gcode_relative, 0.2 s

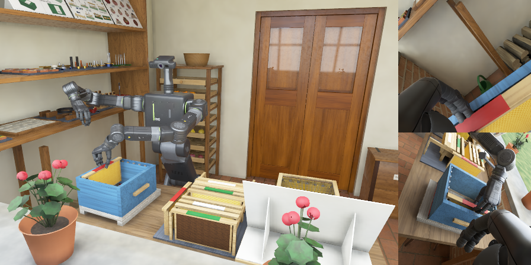R 359 -363 371, 0 0 -100, 34 94 0, 28, tips 15 25 124, 23 67 126, 7 68 125, -10 40 66, -21 39 59. L 522 -106 211, 3 -4 -100, 1 100 -4, 16, tips 15 -29 124, 23 -61 125, 8 -61 125, -10 -43 56, -22 -42 51. Base. Camera 1606 874 785, -89 -37 -27, -38 92 1

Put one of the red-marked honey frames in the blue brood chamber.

T1 G91 G1 X0.0 Y0.0 Z0.0 A0.0 B0.0 C0.0 S27.4
T2 G91 G1 X-0.1 Y0.3 Z-1.1 A0.0 B0.0 C0.0 S2.7
T2 M100 (thumb) -2.2 21.6 8.0
T2 M100 (index) 1.6 -11.5 4.5
T2 M100 (middle) 1.6 -10.1 4.6
